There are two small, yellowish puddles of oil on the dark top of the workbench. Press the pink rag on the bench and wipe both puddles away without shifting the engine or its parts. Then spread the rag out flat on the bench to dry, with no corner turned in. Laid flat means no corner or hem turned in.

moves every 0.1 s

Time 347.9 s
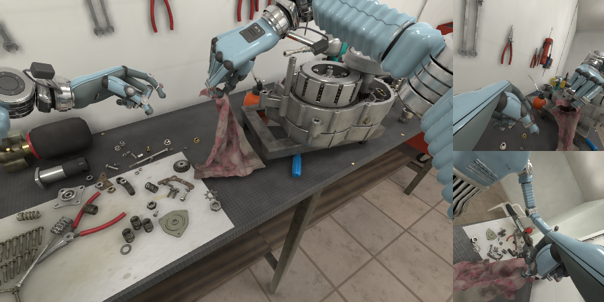C541 R496561367475593528420497440000t516575626i519589626m507569567r491564558l478562551e572534319 L459568370579558482472509404021t517443628i516380627m507430582r490437572l480440562e401567271 E481541

L534509524493504494500
L533509522493504494500
L530508517494503496500
L526506513496501498500
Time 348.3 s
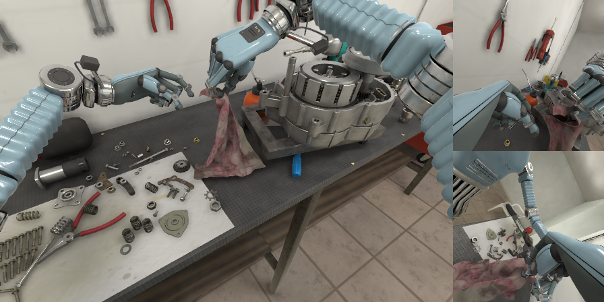C541 R496561367475593528420497440000t516575626i519589626m507569567r491564558l478562551e572534319 L473572379582548470466501406021t517443628i516380627m507430582r490437572l480440562e417564284 E481541

L520505508498500499500
L515504505
L510503503
L506502501
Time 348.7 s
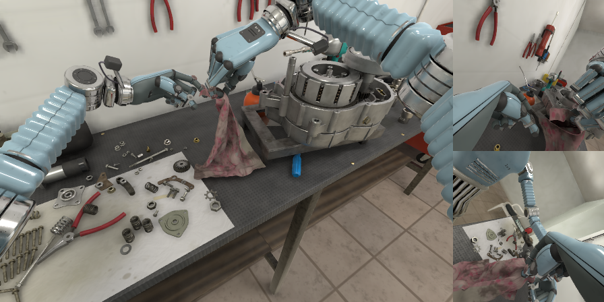C541 R496561367475593528420496440000t516575626i519589626m507569567r491564558l478562551e572534320 L481574382583547469465500406021t517443628i516380627m507430582r490437572l480440562e423563287 E481541

hold
hold
hold
L502500499
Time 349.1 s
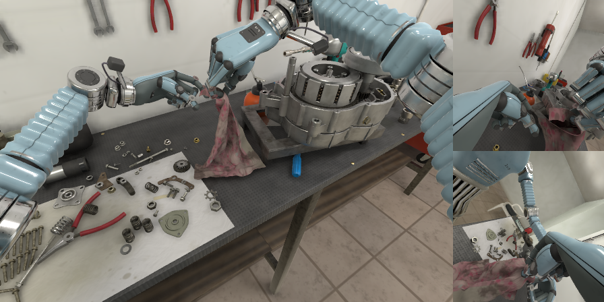C541 R496561367475593528420496440000t516575626i519589626m507569567r491564558l478562551e572534320 L481574382583547470466500406021t517443628i516380627m507430582r490437572l480440562e423563287 E481541

L504501499
L507502499501501500500
L509503499
L511504500501501500500
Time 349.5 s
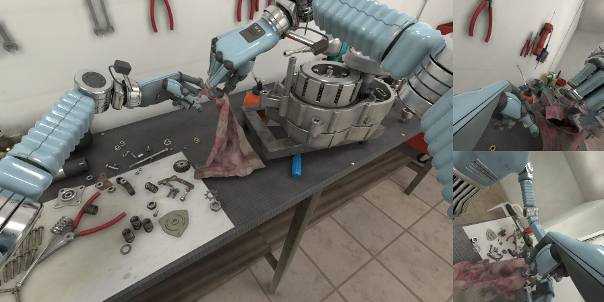C541 R496561367475593528420496440000t516575626i519589626m507569567r491564558l478562551e572534320 L485575382582547469465501406021t517443628i516380627m507430582r490437572l480440562e425564287 E481541

L512504499501502501500
L513503498501502501500
L512503497501502500500
L510503495501502500500
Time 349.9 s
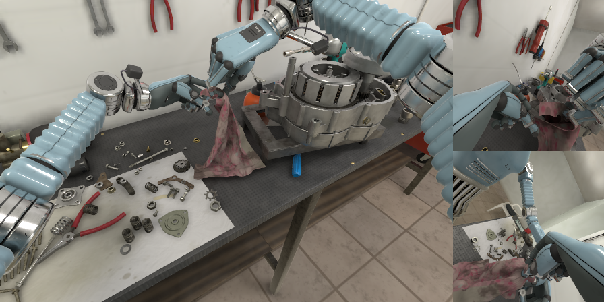C541 R496561367475593528420496440000t516575626i519589626m507569567r491564558l478562551e572534320 L490577381581548467462502408021t517443628i516380627m507430582r490437572l480440562e427565288 E481541

L510502494501503501500
L509501493502503501500e498500499
L507500493
L503500495501501500500
